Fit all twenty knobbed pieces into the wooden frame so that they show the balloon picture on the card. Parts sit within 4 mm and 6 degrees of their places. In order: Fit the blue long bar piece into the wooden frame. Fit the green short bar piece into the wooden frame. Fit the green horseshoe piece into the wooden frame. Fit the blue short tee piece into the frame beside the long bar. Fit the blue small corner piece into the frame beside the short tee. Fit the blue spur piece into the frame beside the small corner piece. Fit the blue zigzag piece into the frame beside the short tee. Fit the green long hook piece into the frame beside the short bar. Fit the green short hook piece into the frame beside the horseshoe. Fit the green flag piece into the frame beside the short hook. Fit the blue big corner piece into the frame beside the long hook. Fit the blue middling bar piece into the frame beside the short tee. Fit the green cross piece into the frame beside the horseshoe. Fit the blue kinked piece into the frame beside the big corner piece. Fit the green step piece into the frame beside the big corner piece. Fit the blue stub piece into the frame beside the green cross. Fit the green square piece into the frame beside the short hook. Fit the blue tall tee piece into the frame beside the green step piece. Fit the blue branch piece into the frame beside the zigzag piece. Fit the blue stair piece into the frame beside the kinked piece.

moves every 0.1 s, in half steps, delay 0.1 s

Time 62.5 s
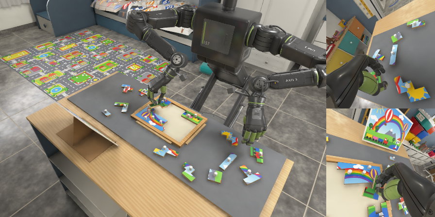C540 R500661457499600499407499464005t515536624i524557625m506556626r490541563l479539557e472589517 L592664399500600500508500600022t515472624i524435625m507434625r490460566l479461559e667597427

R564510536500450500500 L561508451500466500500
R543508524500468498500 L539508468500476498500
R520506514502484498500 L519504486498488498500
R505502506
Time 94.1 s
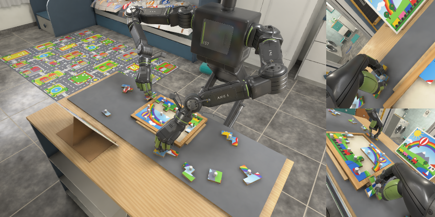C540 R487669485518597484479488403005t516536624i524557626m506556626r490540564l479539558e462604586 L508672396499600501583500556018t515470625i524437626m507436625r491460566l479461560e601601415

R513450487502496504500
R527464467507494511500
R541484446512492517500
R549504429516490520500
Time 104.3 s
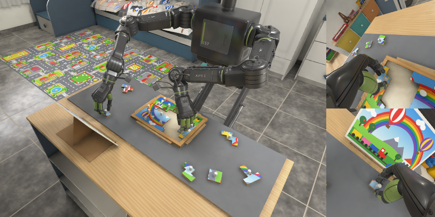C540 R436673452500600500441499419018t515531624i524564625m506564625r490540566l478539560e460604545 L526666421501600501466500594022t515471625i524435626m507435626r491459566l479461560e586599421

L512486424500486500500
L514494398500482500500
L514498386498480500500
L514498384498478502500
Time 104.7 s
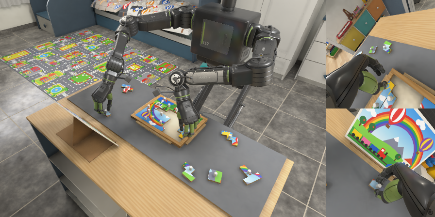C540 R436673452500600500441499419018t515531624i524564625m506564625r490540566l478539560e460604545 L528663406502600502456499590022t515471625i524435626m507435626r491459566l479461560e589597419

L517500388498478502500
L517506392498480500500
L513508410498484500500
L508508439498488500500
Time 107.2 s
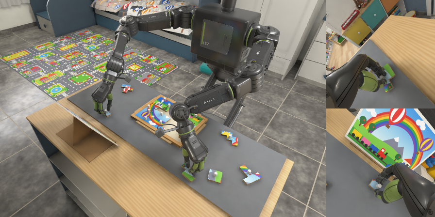C540 R436673452500600500441499419018t515531624i524564625m506564625r490540566l478539560e460604546 L532673372500600501438499578005t515465625i524446626m507443626r491459566l479461560e584605422

Lr499500499
Lr499500498l500499498
Lm500501499
hold
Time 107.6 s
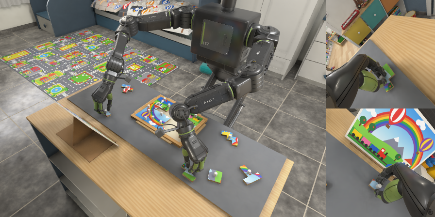C540 R436673452500600500441499419018t515531624i524564625m506564625r490540566l478539560e460604546 L532673372500600501438499578005t515464625i524446625m506443626r490459564l478461558e584605422

hold
hold
L502490502
L502478502
L502462502
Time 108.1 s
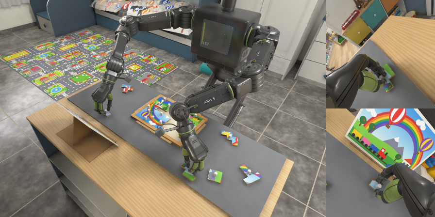C540 R436673452500600500441499419018t515531624i524564625m506564625r490540566l478539560e460604546 L532672372500600501438499578005t515464625i524446625m506443625r490459564l478460558e584605422

L504450504500502500500
L503450512500516500500
L501464528500536500500
L499480544500556500500e562470474
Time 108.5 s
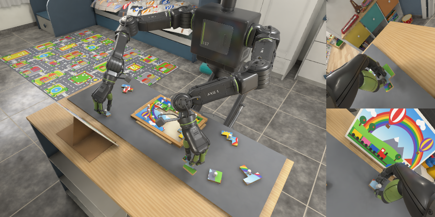C540 R436673452500600500441499419018t515531624i524564625m506564625r490540566l478539560e460604546 L532663374500600501445499584005t515464625i524446625m506443625r490459564l478460558e588599420

Re502498496 L498492559502574500500e570472475
L497498569502584500500e572482479
L495502573502588500500e573490485
L495500571502588502500e567492487
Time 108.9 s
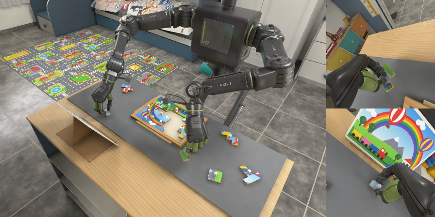C540 R436673452499600500441499419018t515531624i524564625m506564625r490540566l478539560e460603545 L531661387500600501499499600005t515464625i524446625m506443625r490459564l478460558e603594415

L497500571502588502500e561498492
L495494569500588502500e556492496
Re500504498 L497504571500588500500e548498497
L495496569500588502500
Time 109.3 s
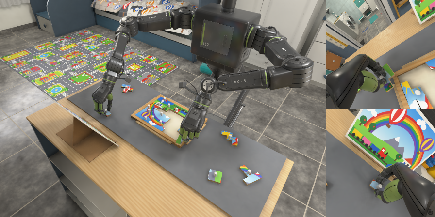C540 R436674452500600500441500419018t515531624i524564625m506564625r490540566l478539560e460605546 L529662402500600501562499578005t515464625i524446625m506443625r490459564l478460558e617592413

L495496569502588502500
L497504567502584500500
L494498561500580502500
L494498557500576502500
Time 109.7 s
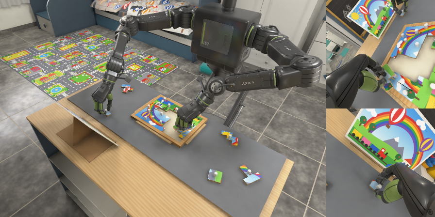C540 R436673452499600500441499419018t515531624i524564625m506564625r490540566l478539560e460604545 L528661417500600501597500524005t515464625i524446625m506443625r490459564l478460558e624591413

L494498557502574500500
L494500559502576500500e480536498
L494506559500578502500e472550499
L496512559500578502500e464550502
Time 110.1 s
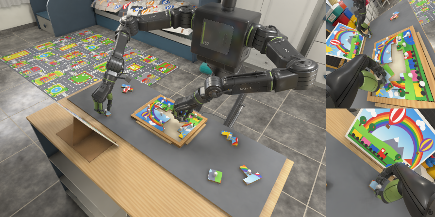C540 R436673452499600500441499419018t515531624i524564625m506564625r490540566l478539560e460604545 L527661430500600502594501466005t515464625i524446625m506443625r490459564l478460558e622594412

L497510549500562500500e466538503
L499506532500540502500e470518503
L502506516500520500500e484508502
L502500504500506500500
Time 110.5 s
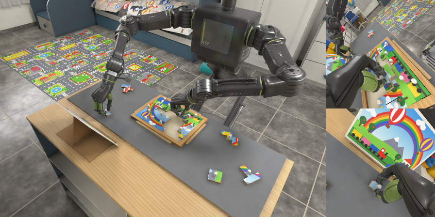C540 R436673452500600500441499419018t515531624i524564625m506564625r490540566l478539560e460604545 L526664439499600502573502432005t515464625i524446625m506443625r490459564l478460558e615601413

hold
L502498500
L500498500500500500500
L494498499500510500500
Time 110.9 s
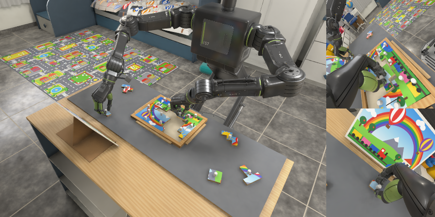C540 R436673452499600500441499419018t515531624i524564625m506564625r490540566l478539560e460604545 L526664439499600502573502431005t515464625i524446625m506443625r490459564l478460558e614602413

L490498497502518498500
L494504497502514498500
L498510500
L502514500
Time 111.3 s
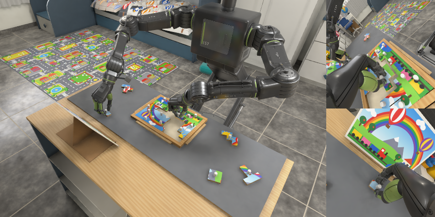C540 R436673452500600500441499419018t515531624i524564625m506564625r490540566l478539560e460604545 L524665438501600503566502425005t515464625i524446625m506443625r490459564l478460558e610604414

L502518500
L502518500
L502514502
L504510502
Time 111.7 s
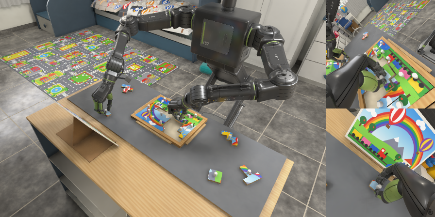C540 R436673452499600500441499419018t515531624i524564625m506564625r490540566l478539560e460604545 L524669438501600503566502425005t515464625i524446625m506443625r490459564l478460558e610606414

L506506501
L506504501
L506502501
L504502500
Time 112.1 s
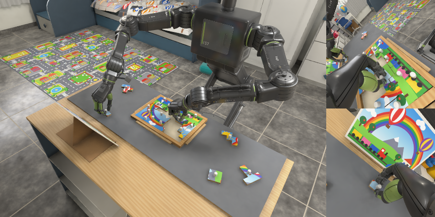C540 R436673452499600500441499419018t515531624i524564625m506564625r490540566l478539560e460604545 L525671438501600503566502425005t515464625i524446625m506443625r490459564l478460558e610607414

hold
hold
Rt500503500i500495500m500496500 Lr500500499
Lt500499500m500501500
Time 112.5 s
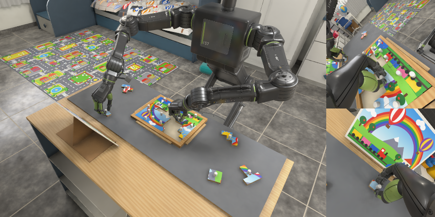C540 R436673452500600500441499419018t515531624i524563625m506564625r490540566l478539560e460604545 L525671438501600503566502425005t515464625i524446625m506443625r490459564l478460558e611607414

Rt500503501i500494500m500495500 Lt500501500i500499500m500499500r500500501
Rt500503500i500494499m500495500 Lt500503500i500497500m500497500r500500501
Rt500504500i500494500m500495500 Lt500505500i500495500m500495500
Rt500505500i500495500m500495500 Lt500509500i500489500m500491500l500500501
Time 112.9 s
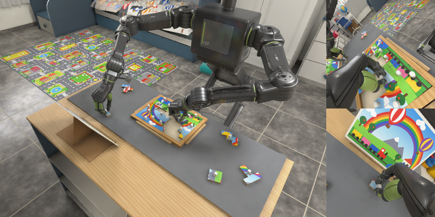C540 R436673452500600500441499419008t515534624i524556625m506558625r490540566l478539560e460604545 L525671438501600503566502425008t515466625i524444625m506441625r490459564l478460558e611607414

Rt500499500i500495500m500497500 Li500491500m500494500r500500501
Rt500502499i499499499m500499499r500500499l501500499 Lt500507500i500494500m500497500
Ri499500499r500500498 Lt500502500r500500501l501500501
Rl501500498 Lt500499500
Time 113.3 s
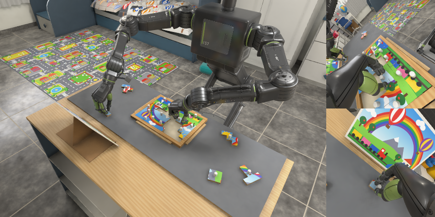C540 R436673452499600500441499419005t515534625i524553625m506556625r490540566l479539559e460604545 L525671438501600503566502425025t515474625i524434625m506434626r490459565l478460559e611607414

Rr500501498
Lr500501501l500501501
L502498502
L502490502
L502482502
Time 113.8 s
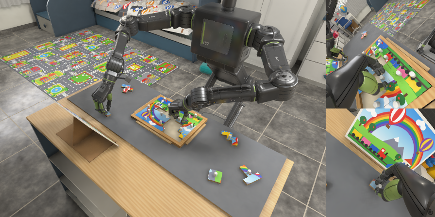C540 R436673452500600500441499419006t515535624i523554625m506557625r490541564l479539558e460604545 L525671438501600503566502425023t515473625i524434625m506434626r490460566l478461560e611607414

L502470498t500499500
R502494502 L503464494500498500500e506480497
R502484500 L512470477500490500500e518480496
R502470500 L521480454500482500500e528484495
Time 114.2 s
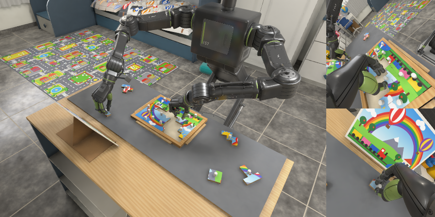C540 R436672452500600500441499419006t515535624i523554625m506557625r490541564l479539558e460604545 L525665437500600503567502426022t515472625i524434625m506434626r490460566l478461560e612604414

R504456502500502500500 L531490428500476500500
R506448503500506500500 L537494412498470498500
R520456502500522500500 L539498408498468498500
R536470502502544498500 L539498406498468500500
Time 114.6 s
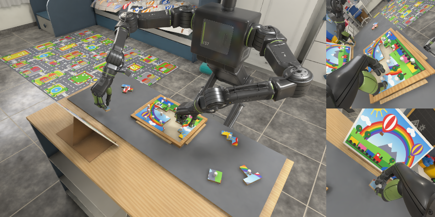C540 R436663452499600499437499422006t515535624i523554625m506557625r490541564l479539558e459600547 L532663420501600502581501441022t515472625i524434625m506434626r490460566l478461560e621602413

R553484503502566500500 L539500406500466500500e538494502
R563492504500582500500 L541498405500466500500
R569498503500588500500 L539498406498468500500
R569498505500588500500 L539498406498468498500
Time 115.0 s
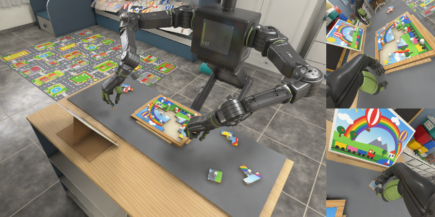C540 R448660453500600499407500464006t515535624i523554625m506557625r490541564l479539558e461598540 L541663399500600502593501463022t515472625i524434625m506434626r490460566l478461560e629602413

R569498505502588500500 L539498408498466498500
R569500505502590500500 L539500408498466500500e508498501
R571502507502590500500e551496410 L535504410498468500500e496498500
R569500507502588498500e554474420 L532506416498472500500
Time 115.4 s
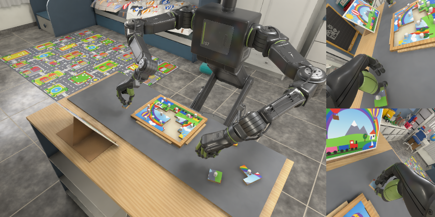C540 R464661453500600499405500531006t515535624i523554625m506557625r490541564l479539558e469600522 L549664377500600502599500488022t515472625i524434625m506434626r490460566l478461560e632602413

R567498507502590498500e557472426 L526508439498478500500
R569500507502590498500 L516508464498486498500
R569498507502590500500e557474444 L506502483498492498500e492500499
R567500509500590498500e550468455 Le496504500
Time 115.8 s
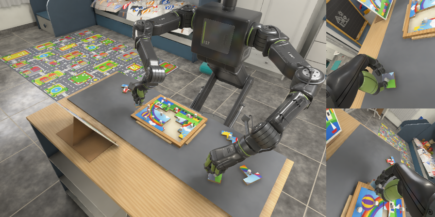C540 R479661454500600500445500584006t515535624i523554625m506557625r490541564l479539558e480597507 L554666365500600502600500503022t515472625i524434625m506434626r490460566l478461560e631602413

R567494505498590500500e532494475
R569500507500590498500 L500496504
R565506507500586498500
R561512506500580498500
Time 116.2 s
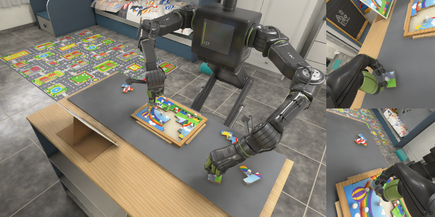C540 R494661455499600500510500599006t515535624i523554625m506557625r490541564l479539558e487594500 L554666365500600501600500503022t515472625i524434625m506434626r490460566l478461560e631603413

R547512505500562498500
R531508505500542498500
R515504505500522498500
hold
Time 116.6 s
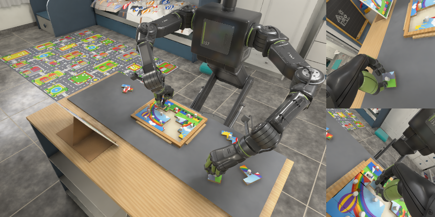C540 R503663456500600500549500587006t515535624i523554625m506557625r490541564l479539558e484598502 L554666365500600501600500503022t515472625i524434625m506434626r490460566l478461560e631603413

hold
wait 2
R498500502 L498496504
R496500504 L496494504
hold
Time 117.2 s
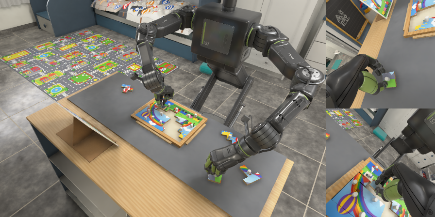C540 R503664456501600500550499587006t515535624i523554625m506557625r490541564l479539558e484599503 L554666365500600501600500503022t515472625i524434625m506434626r490460566l478461560e631603413

hold
hold
R502506500496496502500 L502506504500500502500t500497499i499501499m500502499r500500499l501500499
R504514500496494502500 L505516506498500504500r500499498l501499498
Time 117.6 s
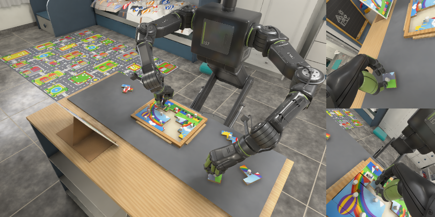C540 R502664456500600500550500587006t515535624i523554625m506557625r490541564l479539558e484599503 L554666365500600501600500503022t515472625i524434625m506434626r490460566l478461560e630603413

R504520502 L505522506i500501500r500500499l500500499
R502520502 L502522504r500500499l500500499
R500518502 L498518502r500500499l500500499
R498514502 L498512502
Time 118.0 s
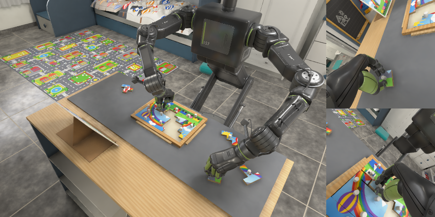C540 R503668455500600499548501588006t515535624i523554625m506557625r490541564l479539558e485601502 L555671365499600501600501503018t516469624i524435625m506436625r490460565l478461558e631605414

R498508504
R500506504 L500498504r500500499
R500504504
R498502504
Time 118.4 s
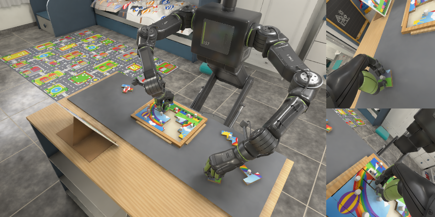C540 R503671455500600499548501588006t515535624i523554625m506557625r490541564l479539558e485602502 L554672365498600500600502503018t516469624i524436625m506436625r490460564l478461558e631606414

R498500504
R500500504
R500500502
hold
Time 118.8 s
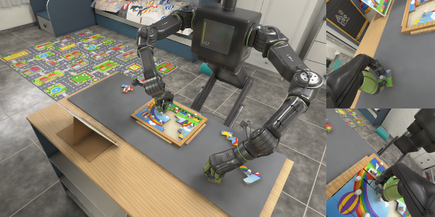C540 R503671456500600499548501588006t515535624i523554625m506557625r490541564l479539558e485602502 L555672365499600500600501503018t516469624i524436625m506436625r490460563l478461558e631606414

hold
hold
Rt500501500 Lt499498501i500504500m500504501r500500503l500500502
Rt499500500i500499500m500499500
Rt500498500i500502500m500502500 Lt500497500i500505500m500504500
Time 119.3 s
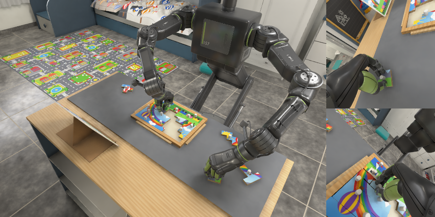C540 R503671456500600499548501588006t515535624i523554625m506557625r490541564l479539558e485603502 L555672365499600500600501503016t515468624i524437625m506438625r490460565l478461558e631606414

Rt500496500i500505500m500505500 Lt500495500i500505500m500505500
Rt500492500i501513501m500509500r500500501 Li500505500m500505500
Rt500495500i500510500l500500501 Lt500496500i500505500m500505500
Ri500506500r500500502 Lt500501500i500505500m500501500
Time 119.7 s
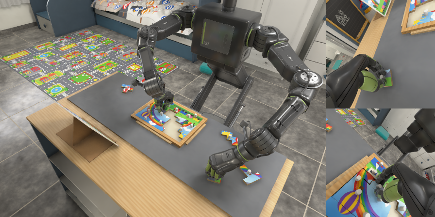C540 R503671456500600499548501588018t514529624i524562626m507563625r490541564l479539558e485603502 L555672365499600500600501503006t515464625i524443625m506443626r490460566l478461559e631606414

Rm500501500l500500501
Rr500499501l500500501 Lt500496499i499501499m500502499r500500499l501500499
Li499499499r500500498
Lm500503499l501500498
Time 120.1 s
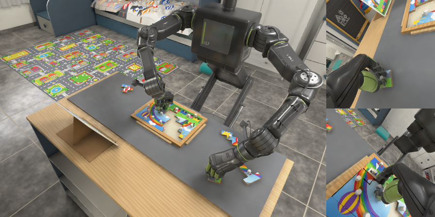C540 R503671456500600499548501588023t515528624i524565625m507565625r490540566l479539559e485603502 L555672365499600500600501503005t515465625i524445625m506444626r490460566l479461559e631606414

Lm500502499r500500498
R500494504 Lt500497499i500501500
R500484504
R498474504
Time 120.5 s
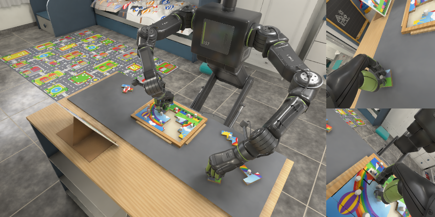C540 R503671456499600499548501588023t515528624i524565625m507565625r490540566l479539559e485602502 L555672365499600500600501503005t515464625i524444625m506444626r490460564l479461557e631606414

R496466504498498500500
R487466513498492500500 L500490502
R469474531500484500500 L500478502
R451486551502472500500e467478532 L498462504500500500500
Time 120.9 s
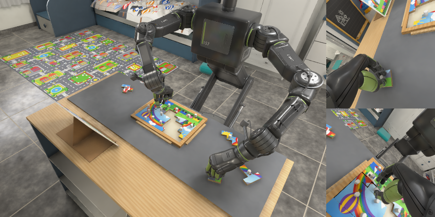C540 R501664458499600498544502590023t515528624i524565625m507565625r490540566l479539559e483598504 L555671365499600501600501503005t515464624i524444625m506444626r490460564l479461557e631606414

R436494565500464500500 L499448506
R429498572500460500500e461462550 L492450519500494500500
R425498576502458500500 L480462542500484500500
R427496574502458500500 L472478563500474500500
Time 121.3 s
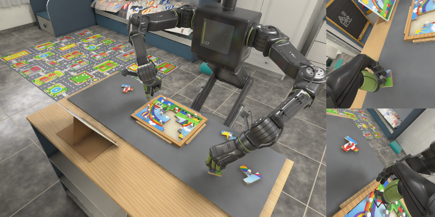C540 R486663472500600498517502599023t515528624i524565625m507565625r490540566l479539559e474592514 L553662368499600501600501507005t515464624i524444625m506444626r490460564l479461557e634602414

R431498571502460500500 L464490580500468500500
R432498567502462502500 L461496588500466500500
R434500565500462502500 L461498592502466500500e492468499
R436500565500464500500 L459498591502464502500e486482497
